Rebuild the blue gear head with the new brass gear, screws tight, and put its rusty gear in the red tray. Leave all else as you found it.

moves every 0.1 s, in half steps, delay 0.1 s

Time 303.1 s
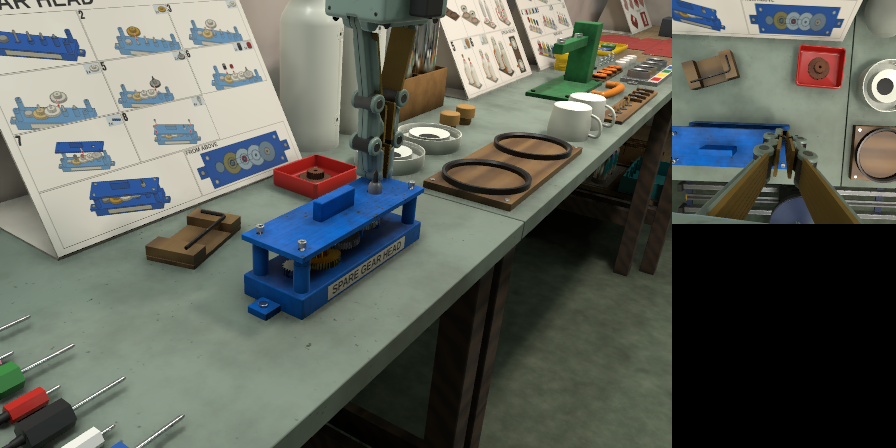C524 R515558426500600500578500563007e573375399

R500500500500580500500
R500500500501580502500
R500500500501580502500
R500500500500580500500
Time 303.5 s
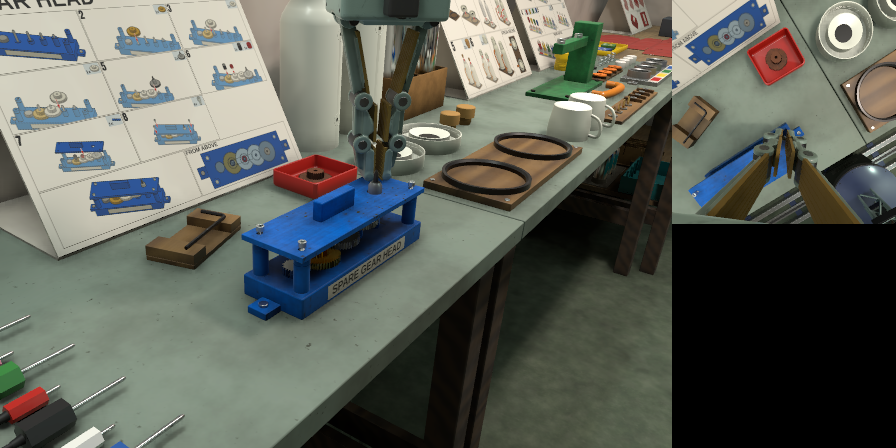C524 R515558426500600500600500507007e573375399

R500500500500582500500
R500500500500582500500
R500500500500580500500
R500500500500580500500
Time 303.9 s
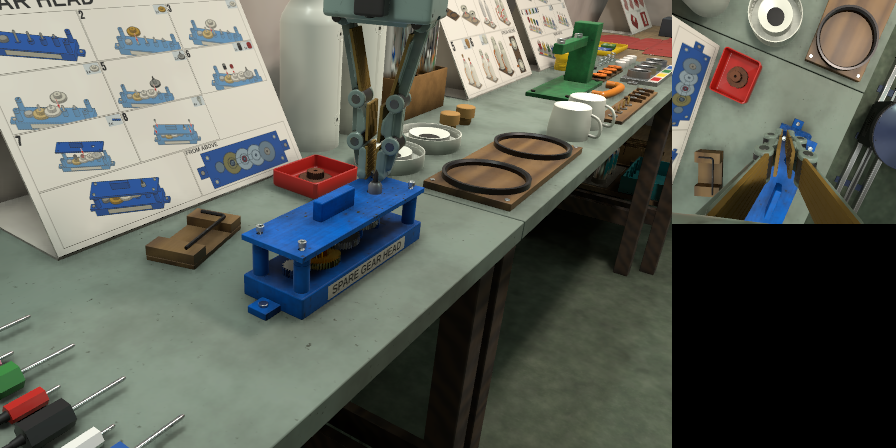C524 R515558426500600500585500448007e573375398

R501500502500582500500
R501500502498580501500
R500500500498580501500
R500500500500582500500
